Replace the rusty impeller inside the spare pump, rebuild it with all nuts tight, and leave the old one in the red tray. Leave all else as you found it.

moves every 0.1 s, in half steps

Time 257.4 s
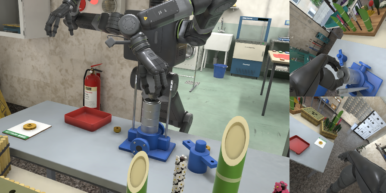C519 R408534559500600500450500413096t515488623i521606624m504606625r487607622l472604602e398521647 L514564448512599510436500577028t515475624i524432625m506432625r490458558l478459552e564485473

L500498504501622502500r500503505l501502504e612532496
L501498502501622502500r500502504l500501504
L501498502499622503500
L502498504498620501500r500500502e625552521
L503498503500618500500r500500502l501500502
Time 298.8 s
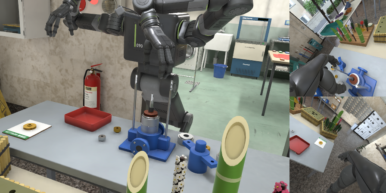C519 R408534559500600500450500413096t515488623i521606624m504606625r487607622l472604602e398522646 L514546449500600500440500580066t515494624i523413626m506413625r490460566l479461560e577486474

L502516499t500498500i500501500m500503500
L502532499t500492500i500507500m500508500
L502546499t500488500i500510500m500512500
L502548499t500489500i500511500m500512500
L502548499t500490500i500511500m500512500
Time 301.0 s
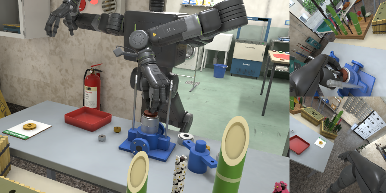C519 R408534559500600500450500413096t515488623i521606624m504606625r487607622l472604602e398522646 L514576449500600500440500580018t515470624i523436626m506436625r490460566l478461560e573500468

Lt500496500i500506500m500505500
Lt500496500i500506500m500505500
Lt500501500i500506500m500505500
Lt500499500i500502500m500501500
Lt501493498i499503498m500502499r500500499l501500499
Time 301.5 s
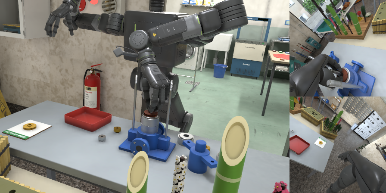C519 R408534559500600500450500413096t515488623i521606624m504606625r487607622l472604602e398522646 L514576448500600500440500580012t515469625i524442626m506442626r490460566l478461560e573500468

Lt501486496i499505498m500503498r500500497l501500497
Lt502483494i499507497m499505497
Lt502485495m499506497r500500497
Lt502485495i498508497r500500497l500500498
Ll500500498
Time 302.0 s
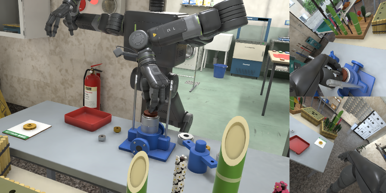C519 R408534559500600500450500413096t515488623i521606624m504606625r487607622l472604602e398522646 L514576449500600500440500580009t515466624i524442626m506442625r490460563l479461557e573500468

L502494499r500500497l501500498
L502484499r500500497l501499498
L502470499
L502458499r500499497l500500498e506476508
L502450499l500500498e507472510
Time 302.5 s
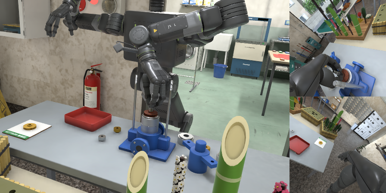C519 R408534559500600500450500413096t515488623i521606624m504606625r487607622l472604602e398522646 L514572449500600500440500580009t515466624i524442626m506442625r490460559l479460553e573498469

L502446499e505472511
L502444499e507476510
L502442499t502486496r499499499l500499499e509474511
L502432499e508470514
L502414499
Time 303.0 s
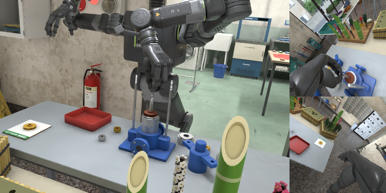C519 R408534559500600500450500413096t515488623i521606624m504606625r487607622l472604602e398522646 L515558449500600500440500580009t515466624i524442626m506442625r490459557l479459551e576491471

L485406500r500498499l500499499
L460414503500504500500e467460515
L425440505500508500500e432448519
L400470507500512500500e409458516
L385490507500514500500e396480511
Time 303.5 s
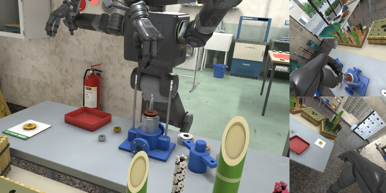C519 R408534559500600500450500413096t515488623i521606624m504606625r487607622l472604602e398522646 L502540449500600500444500583009t515466624i524442626m506442625r490457556l478458551e566480476

L383500508500514500500e394500508
L385504507500516500500e397510509
L385510507498516501500e398514512
L391522507499516503500e405526512
L398542506499518503500e412540508
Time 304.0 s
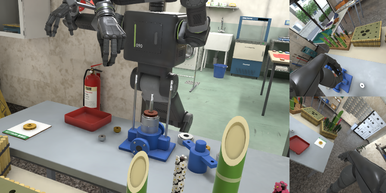C519 R408534559500600500450500413096t515488623i521606624m504606625r487607622l472604602e398522646 L473542452500600500455500589009t515466624i524442626m506442625r490457556l478458551e540483478

L415566505500520500500e426554502
L432586504500520500500e441556500
L455602502499518503500e462558493
L477610502499516503500e474556490
L490614502499514503500e482556488
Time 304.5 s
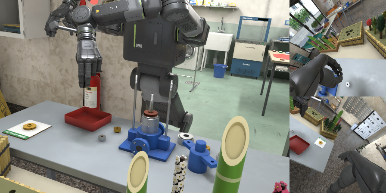C519 R408534559500600500450500413096t515488623i521606624m504606625r487607622l472604602e398522646 L457564453501600500470500595009t515466624i524442626m506442625r490457556l478458551e527496478

L500614500500510500500
L502616499500508500500
L502614499
L503614501e488588492
L503610501e491596495
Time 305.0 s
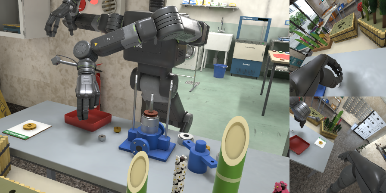C519 R408534559500600500450500413096t515488623i521606624m504606625r487607622l472604602e398522646 L457592452501600500475500597009t515466624i524442626m506442625r490457556l478458551e523513475

L504598500e494578501
L502576499
L502552499
L503532501
L503518501
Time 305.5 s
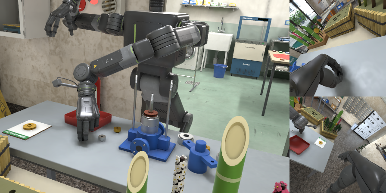C519 R408534559500600500450500413096t515488623i521606624m504606625r487607622l472604602e398522646 L457610453501600500475500597009t515466624i524442626m506442625r490457556l478458551e522527476

hold
hold
hold
Lt501493498i499505499m500503499
Lt499500500i500501500m500501500
Lt500501500i500499500m500499500
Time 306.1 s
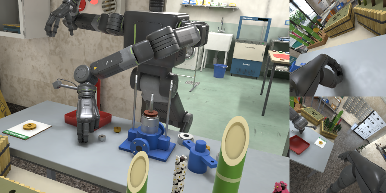C519 R408534559500600500450500413096t515488623i521606624m504606625r487607622l472604602e398522646 L457611453500600500475500597011t515467624i524442626m506442625r490457556l478458551e521527476

Lt500501500i500498500m500498500
Lt501501500i500497500m500497500
Lt500502500i500497500m500497500
Lt500508500i500489499m500492500r500502504l500502503
Lt500513500i500482499m500487500r500501504
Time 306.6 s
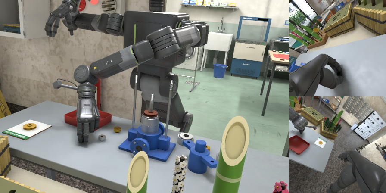C519 R408534559500600500450500413096t515488623i521606624m504606625r487607622l472604602e398522646 L457611453500600500475500597018t514471625i524437626m506437625r490457556l478458551e521527476

Lt501518500i500480499m500483500r500502507l501502506
Lt501519499i500487500m500485500r500500504l500500504
Lt500511499r500500504l501500503
Lt500503500r500500502l500500502
Lt500498500r500500502
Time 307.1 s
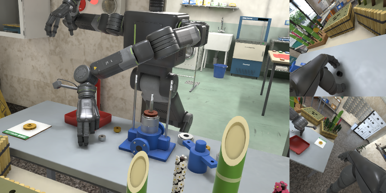C519 R408534559500600500450500413096t515488623i521606624m504606625r487607622l472604602e398522646 L457611453500600500475500597057t515490624i524418625m506418625r490459564l478460558e521527476

Ll500500502
L502488499t500498500r500500502
L502470499r500501501
L502442499r500501501l501501501
L503414501e514446492
L502394499e516434493
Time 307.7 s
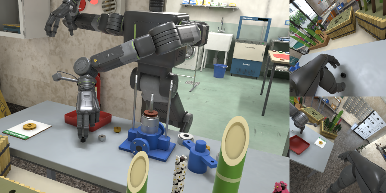C519 R408534559500600500450500413096t515488623i521606624m504606625r487607622l472604602e398522646 L457604453500600500475500597055t515488624i524418625m506418625r490459566l479461559e523522475

L503384501e514430496
L503382501e515430500
L502382499500498500500e512436503
L502382499500494500500e508440508
L504384500500488500500e509442511
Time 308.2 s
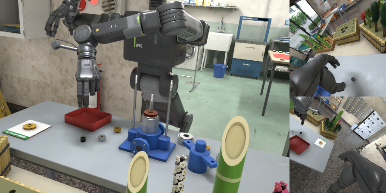C519 R408534559500600500450500413096t515488623i521606624m504606625r487607622l472604602e398522646 L457574453500600500474500596055t515488624i524418625m506418625r490460566l479461560e527505475

L514382498500486500500e510438513
L525386498500484500500
L547396497500482500500
L568408496500480500500
L589428493500482500500e568456492
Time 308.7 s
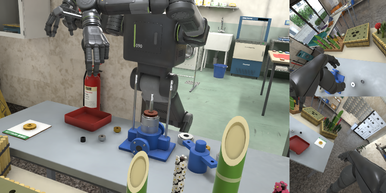C519 R408534559500600500450500413096t515488623i521606624m504606625r487607622l472604602e398522646 L465547452500600499460500592055t515488624i524418625m506418625r490460566l479461560e534492476

L603450491502482499500e582448497
L612470492502484499500e590450500
L617486492500484500500e594454504
L617496492500486500500e596468504
L619498491502486499500e599482502
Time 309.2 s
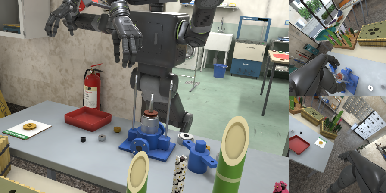C519 R408534559500600500450500413096t515488623i521606624m504606625r487607622l472604602e398522646 L491540450499600499448500586055t515488624i524418625m506418625r490460566l479461560e556481476

L617502492502486499500
L610508491502486499500
L586518492499490498500
L550528495499494498500
L522528499
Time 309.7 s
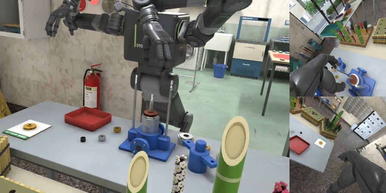C519 R408534559500600500450500413096t515488623i521606624m504606625r487607622l472604602e398522646 L513543449500600500441500581055t515488624i524418625m506418625r490460566l479461560e576483475

hold
L500504500
hold
L502500499
L502502499500498500500
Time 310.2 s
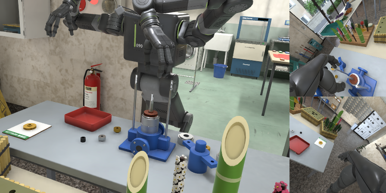C519 R408534559500600500450500413096t515488623i521606624m504606625r487607622l472604602e398522646 L514546449500600500440500580055t515488624i524418625m506418625r490460566l479461560e577484475

L502520499500492500500
L502540499500488500500
L502568499e483524486
L501588497e484530483
L502598499e483538481
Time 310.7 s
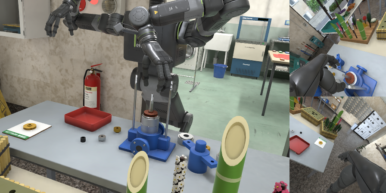C519 R408534559500600500450500413096t515488623i521606624m504606625r487607622l472604602e398522646 L514560449500600500436501577055t515488624i524418625m506418625r490460566l479461560e573488472

L502598499e485542480
L502588499e486542482
L502574499e483536486
L502554499
L502536499
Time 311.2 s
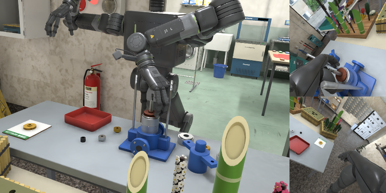C519 R408534559500600500450500413096t515488623i521606624m504606625r487607622l472604602e398522646 L515579448500600500436500577055t515488624i524418625m506418625r490460566l479461560e569498468

L502518499
hold
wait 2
Lt500494500i500506500m501505500
Lt500489500i500511500m501511500
Lt500488500i500512500m500512500
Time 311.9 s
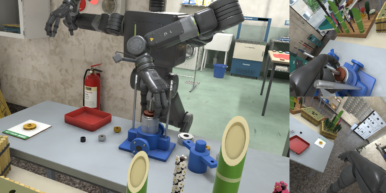C519 R408534559500600500450500413096t515488623i521606624m504606625r487607622l472604602e398522646 L515581449500600500436500577046t515484624i524423625m507422625r490460566l479461560e569499468

Lt500498500i499500500m500501500
Lt500494499i499499500m500498499r500500498l500499498
Lt501488498i499502499m500501498r500500497l500500497
Lt501487498i500504499m500503499l501500497
Lt501485497i500507499m500506499r500500497l501500497
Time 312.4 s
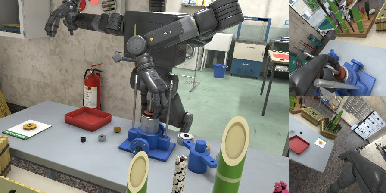C519 R408534559500600500450500413096t515488623i521606624m504606625r487607622l472604602e398522646 L514581449500600500436500577041t515481624i523425625m506425624r490460564l479461557e569499468

L504498498500502500500m500506499r500500497
L504498498500508500500l500500498
L504498498500514500500r500500497l500500498
L501498497500518500500l500500498
L501498497500514500500r500499497l500499498
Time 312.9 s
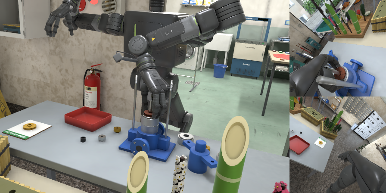C519 R408534559500600500450500413096t515488623i521606624m504606625r487607622l472604602e398522646 L514581449500600500442500582039t516480624i524426625m506426625r490460559l479461554e570499468

hold
L502500499501502502500
Lr499499498l500499499
hold
hold
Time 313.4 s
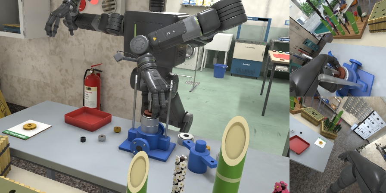C519 R408534559500600500450500413096t515488623i521606624m504606625r487607622l472604602e398522646 L514581449500600500445500583039t515480624i524426625m507426625r490458556l478459552e571499468

L504494498
L504488498r500498499l500499499
L502480499
L502474499
L501462497
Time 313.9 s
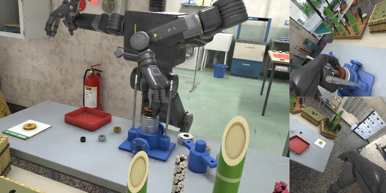C519 R408534559500600500450500413096t515488623i521606624m504606625r487607622l472604602e398522646 L514577449500600500445500583039t515480624i524426625m507426625r490457556l478458551e572497469

L501452497e511472510
L502444499e510468513
L502442499e510470513
L502442499e512474512
L502438499e510472513
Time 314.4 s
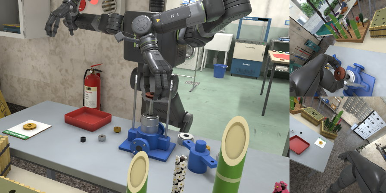C519 R408534559500600500450500413096t515488623i521606624m504606625r487607622l472604602e398522646 L514563449500600500445500583039t515480624i524426625m507426625r490457556l478458551e575491471

L502426499e512468517
L500410500e511462519
L487402510500504500500e503460521
L469404525500510500500e487456521
L443438545500520500500e461464515
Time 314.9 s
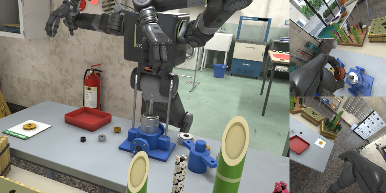C519 R408534559500600500450500413096t515488623i521606624m504606625r487607622l472604602e398522646 L512544451500600500447500585039t515480624i524426625m507426625r490457556l478458551e576482476

L421470563500526500500
L408496574501530497500
L404500575500530500500
L405502573500530500500e418484512
L408506574501532502500e417488515
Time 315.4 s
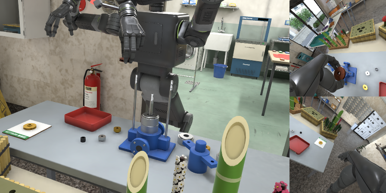C519 R408534559500600500450500413096t515488623i521606624m504606625r487607622l472604602e398522646 L488541469501600500471501596039t515480624i524426625m507426625r490457556l478458551e558477478

L410518573501534502500e419496514
L416536568501538502500e423510510
L426562559500540500500
L440582548500540500500
L462600532501538502500
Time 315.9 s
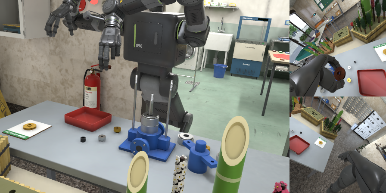C519 R408534559500600500450500413096t515488623i521606624m504606625r487607622l472604602e398522646 L469554484501600499503501600039t515480624i524426625m507426625r490457556l478458551e540480480

L478612519501536502500e469558479
L492618506501532502500e476558480
L499618503501528502500e481566478
L503616501500518500500e483588472
L502610499e487608471
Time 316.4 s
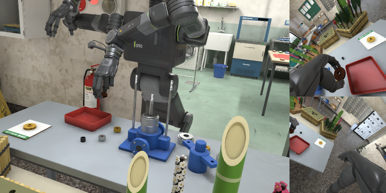C519 R408534559500600500450500413096t515488623i521606624m504606625r487607622l472604602e398522646 L467580486500600500525500597039t515480624i524426625m507426625r490457556l478458551e534497474

L501584497e492598477
L502558499
L502526499501500502500
hold
hold
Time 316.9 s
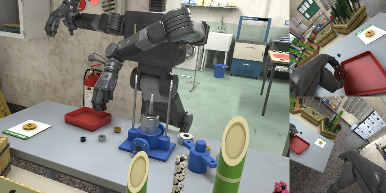C519 R408534559500600500450500413096t515488623i521606624m504606625r487607622l472604602e398522646 L467594486500600500525500597039t515480624i524426625m507426625r490457556l478458551e533511471

hold
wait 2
B501496500
B502485500
L500500500 B504472500
B505463500
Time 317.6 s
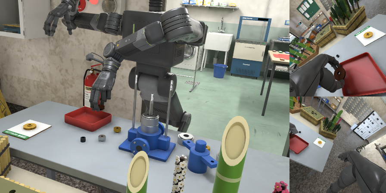C519 R405534560499600500450500413096t515488623i521606624m504606625r487607622l472604602e393522648 L463594488499600500525500597039t515480624i524426625m507426625r490457556l478458551e528511473

B505464499
B504473499
hold
hold
hold
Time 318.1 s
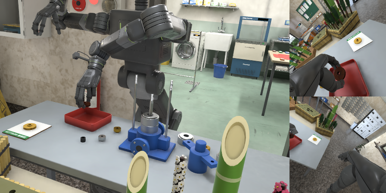C519 R392535565500600500450500413096t515488623i521606624m504606625r487607622l472604602e381521652 L451594493500600500526500597039t515480624i524426625m507426625r490457556l478458551e518511477

hold
hold
L490498507
hold
hold
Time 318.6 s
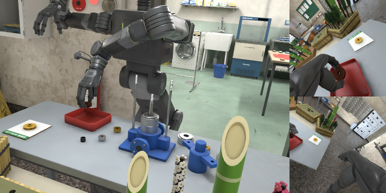C519 R392534565500600500450500413096t515488623i521606624m504606625r487607622l472604602e383522653 L451594493500600500526500597039t515480624i524426625m507426625r490457556l478458551e517511477

hold
Lt502486498i499507499m500506498
hold
L500502500
L504516498
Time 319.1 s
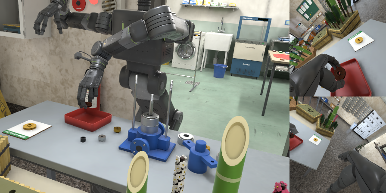C519 R393534565500600500450500413096t515488623i521606624m504606625r487607622l472604602e382522653 L451594492500600500525500597039t516480624i524426625m507426624r490457556l478458551e517511477

L507534497e504540494
L507552497e504564494
L505560498e507578495
L502556499e505570498
L502546499e503554501
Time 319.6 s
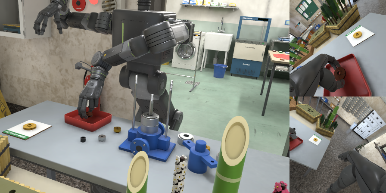C519 R393534565500600500450500413096t515488623i521606624m504606625r487607622l472604602e382522653 L452604492500600500525500597039t516480624i524426625m507426624r490457556l478458551e519525476

L502532499t500486498
L502520499
L503510501
hold
hold
Lt500490498i499505499m500504499
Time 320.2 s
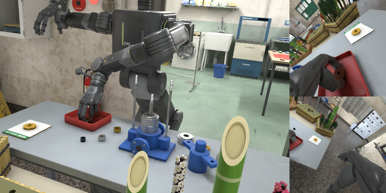C519 R393534565500600500450500413096t515488623i521606624m504606625r487607622l472604602e382522653 L452610492500600500526500597039t515480625i524426625m507426624r490457556l478458551e519529476

Lt500497500i500502500m500501500
Lt500501500i500499500m500499500
Lt500502500i500498500m500499500
Lt500502500i500498500m500498500
Lt500503500i500497500m500498500
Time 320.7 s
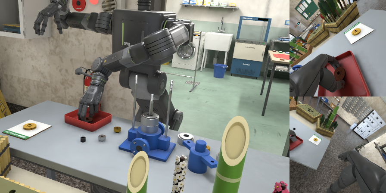C519 R393534565500600500450500413096t515488623i521606624m504606625r487607622l472604602e382522653 L452610492500600500526500597043t515482625i524424625m507424625r490457556l478458551e519529476

Lt500507500i500494500m500495500r500501502l500501501
Lt500508500i500493500r500502504l500502504
Lt500508500i500494500m500497500r500504505l501503504
Li500496500r500502506l501502505
L502498499l501500503
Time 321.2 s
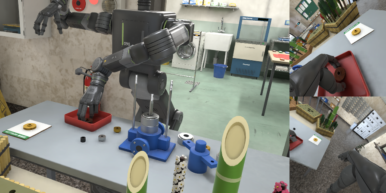C519 R393534565500600500450500413096t515488623i521606624m504606625r487607622l472604602e382522653 L452610492500600500526500597056t515489624i524418625m507419625r490460561l478461555e519529476

L502480499l500500503
L502456499t500499500i500501500r500500504l500500503
L502424499t500493500i500503500m499502500r500500502e508450494
L503402501t500487499i500506500m499505500r500499499l501500499e509438496
L500384500t500498500i500501500m500501500r500500501l501500501e514428496
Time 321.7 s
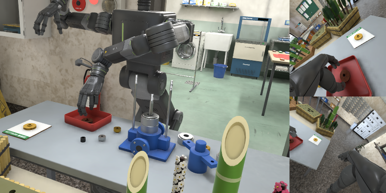C519 R393534565500600500450500413096t515488623i521606624m504606625r487607622l472604602e382522653 L452598492500600500525500597049t515485624i524419625m506421625r490460565l478461559e520521475

L495386498i500501500m500498500e514434498
L470402491502500504500i500499500e502448504
L441424485503502507500t500503500e484466509
L411458478503502512500e462486517
L397484471505502515500
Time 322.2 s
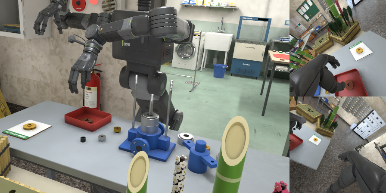C519 R393534565500600500450500413096t515488623i521606624m504606625r487607622l472604602e382522652 L442577489496600502526500596052t515487624i524420625m506419625r490460566l479461560e519510477

L390496470503502516500
L390502470503502516500
L389500471504502518500
L390502470504502518500e438528532
L389500471504502518500e437540536
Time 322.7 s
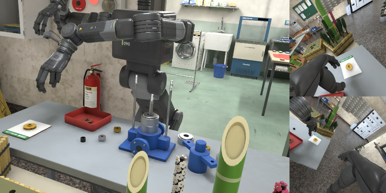C519 R393534565500600500450500413096t515488623i521606624m504606625r487607622l472604602e382521653 L414577483483598506528499596053t515487624i524420625m506419625r490460566l479461560e505516483

L391500472503502516500e435562542
L396502472503500516500e435564551
L407510473503500516500
L435518481
L465526489501500508500
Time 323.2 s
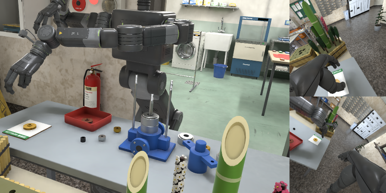C519 R393534565500600500450500413096t515488623i521606624m504606625r487607622l472604602e382521652 L390578476472596509529499596053t515487624i524420625m506419625r490460566l479461560e491527494

L487518495500500504500
hold
hold
hold
hold
hold
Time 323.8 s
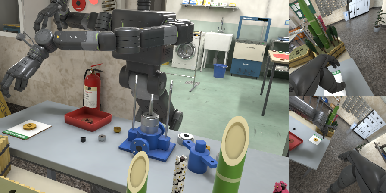C519 R393534565500600500450500413096t515488623i521606624m504606625r487607622l472604602e382521652 L388581476471595509529500596053t515487624i524420625m506419625r490460566l479461560e489529496

hold
L503496503
hold
L503496501
hold
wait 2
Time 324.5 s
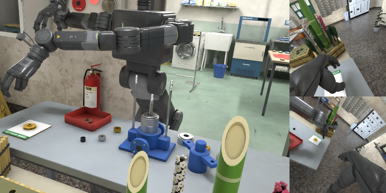C519 R393534565500600500450500413096t515488623i521606624m504606625r487607622l472604602e382521652 L388580476471595509529500596053t515487624i524420625m506419625r490460566l479461560e489529495

B499505500
B497518501
B495532502
B494539502
B495534502
